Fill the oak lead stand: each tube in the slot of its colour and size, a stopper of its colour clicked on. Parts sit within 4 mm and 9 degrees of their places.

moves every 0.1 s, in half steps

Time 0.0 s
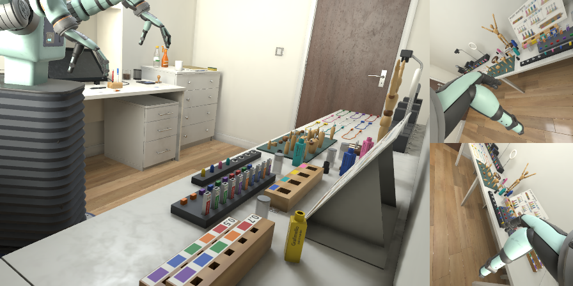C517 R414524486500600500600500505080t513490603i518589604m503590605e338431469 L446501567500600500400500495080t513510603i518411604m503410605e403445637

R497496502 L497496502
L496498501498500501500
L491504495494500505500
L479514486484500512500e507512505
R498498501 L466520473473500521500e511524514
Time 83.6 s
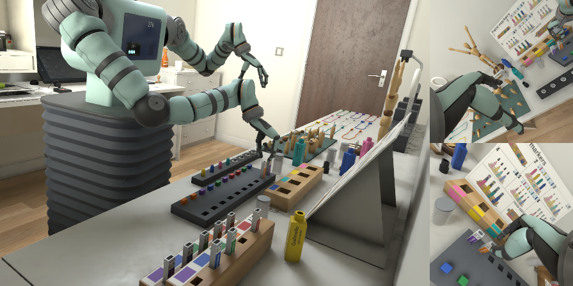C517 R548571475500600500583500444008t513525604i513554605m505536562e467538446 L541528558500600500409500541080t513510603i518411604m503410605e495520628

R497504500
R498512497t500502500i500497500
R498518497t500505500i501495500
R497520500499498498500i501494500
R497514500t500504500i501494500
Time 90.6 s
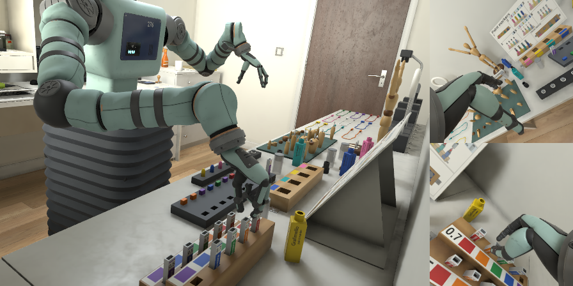C517 R525564380499600499581501441007t512525604i513552605m506538553e433529400 L541528558500600500409500541080t513510603i518411604m503410605e495521628

R521476585502498499500i500502500m500499506
R525492600i500502500m500499504
R528502606m500499505
R529504607t500499500m500500505
R526504607500498500500
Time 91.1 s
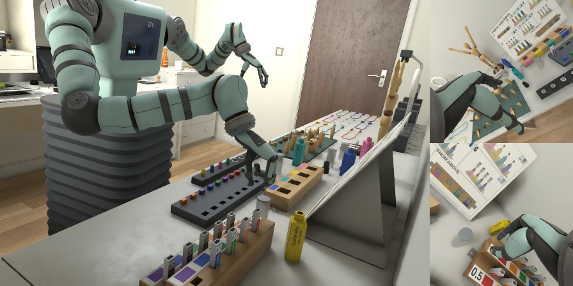C517 R533564408499600500581500441008t512524604i513555605m506536561e441535408 L541528558500600500409500541080t513510603i518411604m503410605e495521628

R526504607
R526504607e544514549
R526504604e545510551
R526504604502498499500e545510556
R528504606e543508561
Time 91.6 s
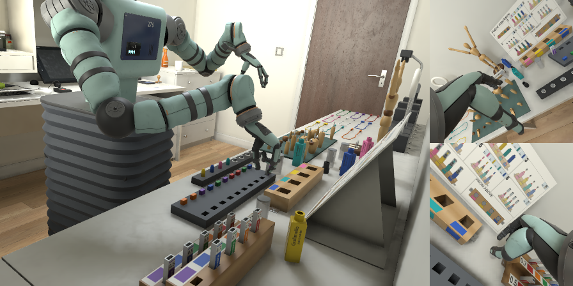C517 R541566437499600500582500443009t512524604i513555605m506537562e453539422 L541528558500600500409500541080t513510603i518411604m503410605e495521628

R525504605e544504565
R525502605e544498562
R525504605e548484551
R526504604502498499500e548478554
R526504604e544480565
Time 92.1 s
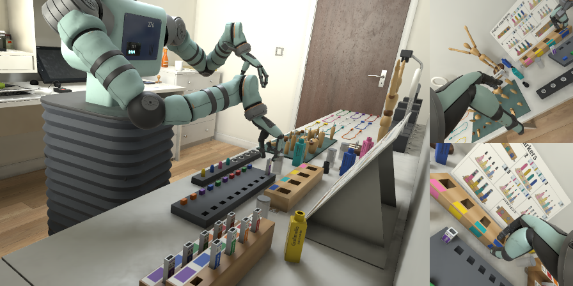C517 R549568466499600500582500443009t512524604i513555605m506537562e466537439 L541528558500600500409500541080t513510603i518411604m503410605e495520628

R525504600e537480570
R519508582500498497500e530480560
R513510561e524478540
R505510532e517482515
R501508507e509488498
